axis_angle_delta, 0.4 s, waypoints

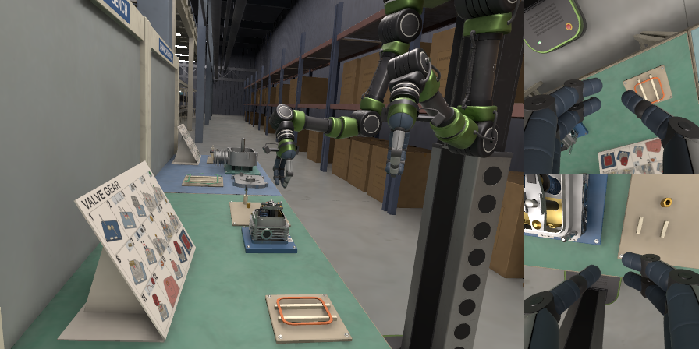R 514 -88 177, 4 0 -100, 23 -97 0, 23, tips 0 -20 145, 12 19 147, -12 20 147. L 358 380 320, 0 0 -100, 50 87 0, 20, tips 0 19 145, 12 -18 146, -12 -18 147. Base. Camera 756 1094 437, -14 -97 -19, -99 13 6

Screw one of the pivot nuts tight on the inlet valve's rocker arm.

right position: 1.7 -1.9 -1.4; rotation: -0.08 -0.34 0.94 43.5; gripper: 2.2; thumb: 0.0 0.1 0.0; index: 0.0 -0.1 0.0; middle: 0.0 -0.1 0.0
left position: 0.1 0.1 0.0; gripper: 2.0; thumb: 0.0 0.0 0.0; index: 0.0 0.0 0.0; middle: 0.0 0.0 0.0
base: 0.0 0.0 0.0
